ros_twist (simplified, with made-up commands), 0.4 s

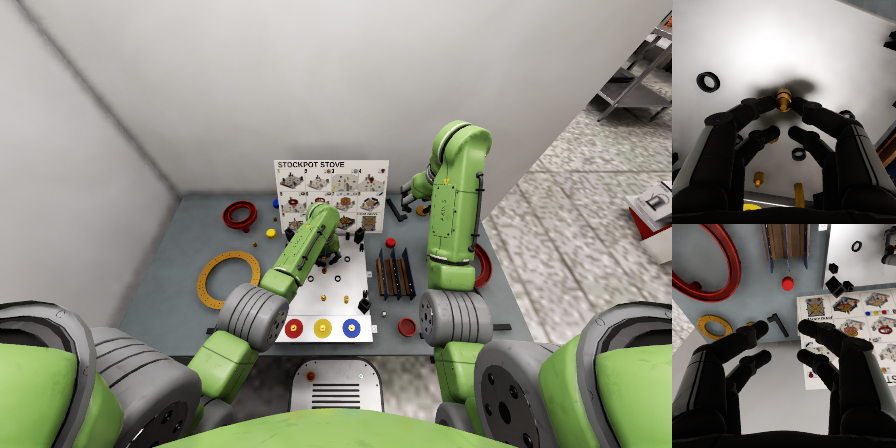R 528 -231 320, 28 -2 -96, 7 100 0, 30, tips 18 -23 146, 18 23 147, -18 23 147, -18 -23 147. L 486 37 59, 0 0 -100, 26 -97 0, 13, tips 18 14 147, 18 -15 147, -18 -12 146, -18 13 146. Base. Head 0 55. Camera 105 -1 827, 57 0 -82, 0 -100 0

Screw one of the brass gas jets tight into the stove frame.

right_twist: {linear: {x: 0.000, y: 0.000, z: 0.000}, angular: {x: 0.00, y: 0.00, z: 0.00}}
right_gripper: {position: 0.030}
right_thumb: {thumb_x: 0.000, thumb_y: 0.000, thumb_z: 0.000}
right_index: {index_x: 0.000, index_y: 0.000, index_z: 0.000}
right_middle: {middle_x: 0.000, middle_y: 0.000, middle_z: 0.000}
right_ring: {ring_x: 0.000, ring_y: 0.000, ring_z: 0.000}
left_twist: {linear: {x: 0.000, y: 0.020, z: 0.002}, angular: {x: -0.02, y: 0.01, z: -1.09}}
left_gripper: {position: 0.000}
left_thumb: {thumb_x: 0.000, thumb_y: -0.030, thumb_z: -0.014}
left_index: {index_x: 0.000, index_y: 0.043, index_z: -0.021}
left_middle: {middle_x: 0.000, middle_y: 0.043, middle_z: -0.020}
left_ring: {ring_x: 0.000, ring_y: -0.041, ring_z: -0.020}
cmd_vel: {linear: {x: 0.000, y: 0.000}, angular: {z: 0.000}}
head: {pan: 0.00, tilt: 0.00}
